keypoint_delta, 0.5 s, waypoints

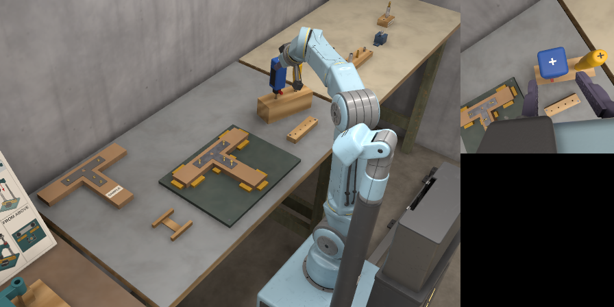R 165 892 1431, -36 75 56, 85 1 53, 56. Base. Camera 1107, 1 66 75, 100 -1 0

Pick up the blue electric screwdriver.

R495513509 B500500500
